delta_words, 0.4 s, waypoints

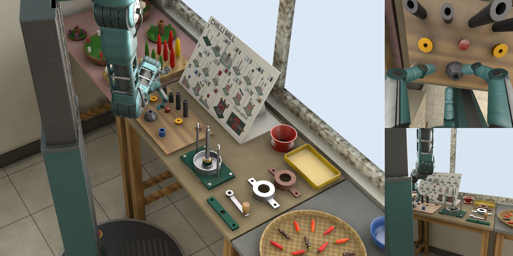R -158 1536 1776, 0 100 0, 21 0 -98, 58, tips 0 -38 147, 32 18 146, -32 18 146. Base. Camera 1590, 0 68 73, 100 0 0

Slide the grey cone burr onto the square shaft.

R right 5 down 19 away 1 cw 14 open 5t500499500i502501500m497502501 B500500500
